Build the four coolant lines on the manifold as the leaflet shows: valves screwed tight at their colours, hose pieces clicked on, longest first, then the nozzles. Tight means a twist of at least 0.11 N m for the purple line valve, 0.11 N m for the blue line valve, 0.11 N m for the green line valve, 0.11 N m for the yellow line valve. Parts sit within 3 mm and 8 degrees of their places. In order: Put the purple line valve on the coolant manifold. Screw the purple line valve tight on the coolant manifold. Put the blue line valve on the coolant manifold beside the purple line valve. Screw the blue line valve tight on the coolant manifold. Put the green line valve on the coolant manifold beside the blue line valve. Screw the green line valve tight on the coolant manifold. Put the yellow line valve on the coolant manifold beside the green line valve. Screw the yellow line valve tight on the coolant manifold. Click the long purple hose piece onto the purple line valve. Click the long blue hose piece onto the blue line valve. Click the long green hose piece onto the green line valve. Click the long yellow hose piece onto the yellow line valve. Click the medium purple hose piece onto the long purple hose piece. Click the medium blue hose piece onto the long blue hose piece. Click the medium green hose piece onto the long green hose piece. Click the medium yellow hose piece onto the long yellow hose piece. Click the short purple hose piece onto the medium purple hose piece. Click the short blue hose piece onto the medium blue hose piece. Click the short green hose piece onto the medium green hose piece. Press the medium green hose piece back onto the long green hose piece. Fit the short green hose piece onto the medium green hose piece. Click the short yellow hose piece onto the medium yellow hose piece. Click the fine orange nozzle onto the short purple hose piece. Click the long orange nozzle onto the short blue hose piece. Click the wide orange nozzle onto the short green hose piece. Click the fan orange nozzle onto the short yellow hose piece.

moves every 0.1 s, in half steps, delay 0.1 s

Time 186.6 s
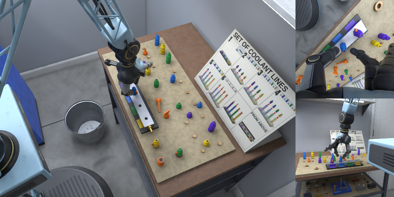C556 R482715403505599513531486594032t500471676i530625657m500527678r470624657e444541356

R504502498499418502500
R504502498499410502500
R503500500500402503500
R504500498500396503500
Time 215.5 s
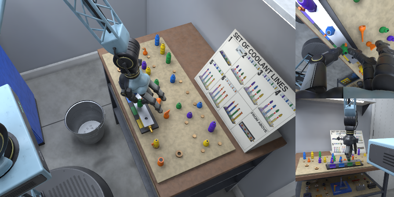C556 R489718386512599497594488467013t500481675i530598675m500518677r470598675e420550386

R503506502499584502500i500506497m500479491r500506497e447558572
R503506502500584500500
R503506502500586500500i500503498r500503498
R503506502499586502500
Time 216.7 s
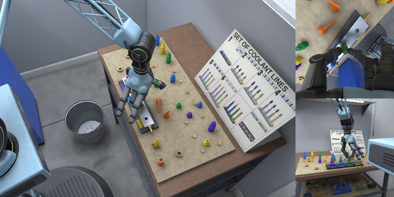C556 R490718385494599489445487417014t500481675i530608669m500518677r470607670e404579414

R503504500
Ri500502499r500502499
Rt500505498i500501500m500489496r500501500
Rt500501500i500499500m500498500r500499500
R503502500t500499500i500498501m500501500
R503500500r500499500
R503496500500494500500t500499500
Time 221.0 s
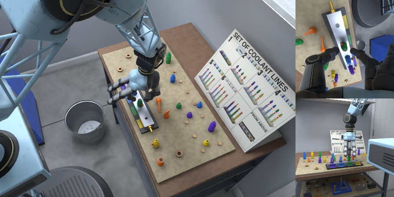C556 R490715387486599498402486484032t500471675i530624657m500527678r470624657e468550333

R499526502500484500500
R498516499
hold
hold
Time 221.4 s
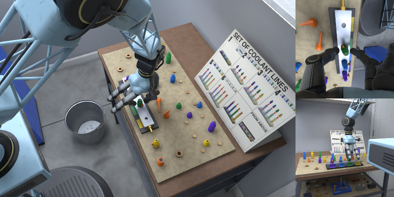C556 R490720387486599495407485467032t500471675i530624657m500527678r470624657e472554334

hold
Rm500499500
Rt500504500m500495500
Rt500507500m500492500
Rt500510501m500490501
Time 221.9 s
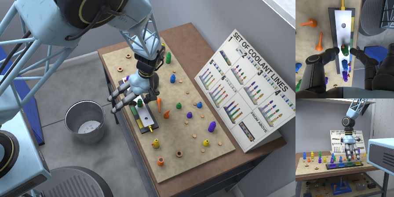C556 R490721387486599495407486467027t500473675i530624657m500524678r470624657e472554335

Rt500507501m500494500
Rt500503498i500498502m500491496r500498502
Rt500512493i500494505m500475487r500496504
Rt500522488i500493506m500462478r500493506
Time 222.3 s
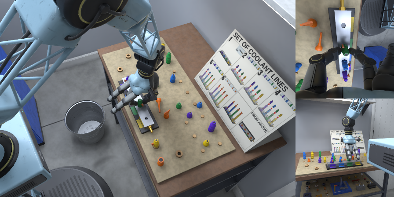C556 R490721387486599495407486467017t500479676i530623658m500520678r470623658e472554334

Rt500523488i500492506m500462478r500492506
Rt500525488i500492506m500460478r500492506
Ri500492506r500492506
Ri500492505r500492505
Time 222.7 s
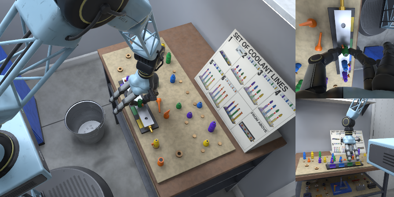C556 R489721387486599495407486467015t500480674i530614665m500518677r470614665e472554335

Ri500492505r500492505
Ri500509494r500508494
Ri500516489r500515489
Ri500515488r500514489
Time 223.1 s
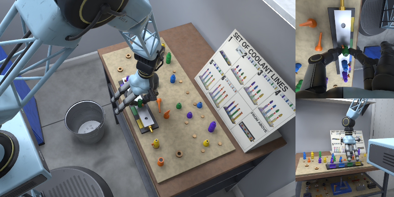C556 R489721387486599495407485467015t500480674i530614666m500518677r470613666e472554335

Rr500510492
Ri500506495
hold
hold
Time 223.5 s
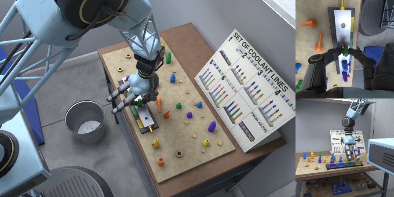C556 R489721387486599495407485467015t500480674i530622660m500518677r470626656e472554335

hold
hold
hold
R503496500500522500500
R503496500500550500500e488490506
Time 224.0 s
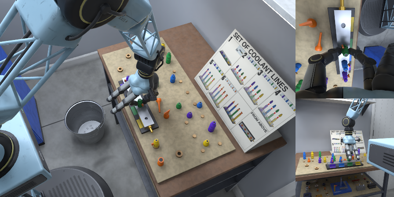C556 R489721387486599495406485469015t500480674i530624657m500518677r470626656e472554335

R501498498500578500500
R501498496501598498500
R501496496501606498500
R501498496500608500500
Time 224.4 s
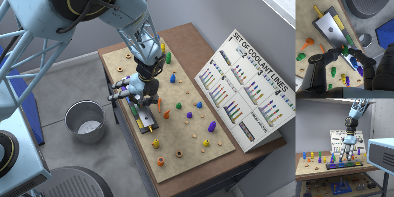C556 R490721387487599505406486530015t500480674i530624657m500518677r470626656e469551336

R498498496500608500500
R498498496500608500500
R498498496500608500500e458480536
R497498498500608500500
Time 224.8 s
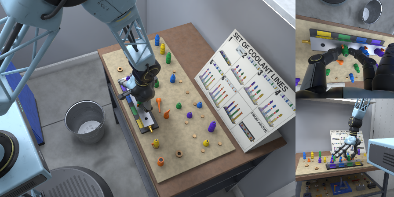C556 R489721386494599513458485590014t500480674i530624657m500518677r470626656e463547340

R497496498500608500500
R497496498500604500500
R496498499500596500500
R497498500500590500500
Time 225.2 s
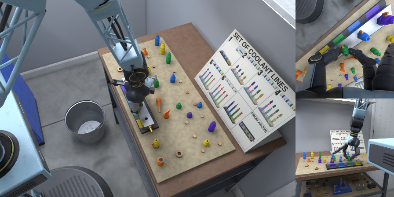C556 R489721386505599514536485592014t500480674i530624657m500518677r470626656e454544349

R497496500499582502500
R497496500497572500500
R499498502498566499500
R499498502500566500500
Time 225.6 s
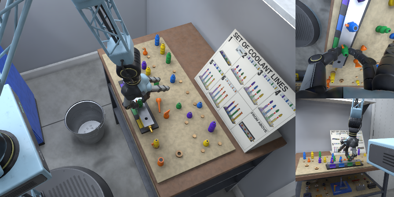C556 R489721386512599508582486555014t500480674i530624657m500518677r470626656e444544362

R499496502500564500500e435512571
R498498503498564499500
R499498504498566499500
R499498504500566500500
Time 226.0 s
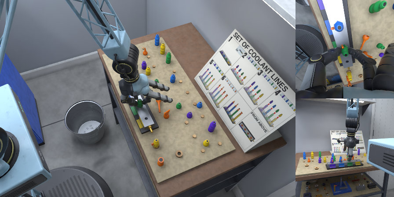C556 R489721385514599501599486508014t500480674i530624657m500518677r470626656e432547376

R500498503500566500500
R500498503499568502500
R501498506499574502500
R502498504497578500500e433556575
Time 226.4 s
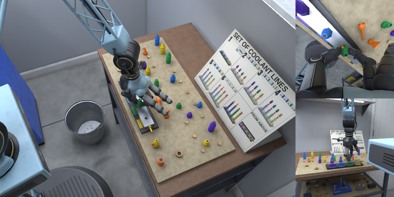C556 R489721385512599494589486457014t500480674i530624657m500518677r470626656e419553391

R502498504498580499500
R504498505500582500500e452558559
R505498504499582502500
R505498504499572502500
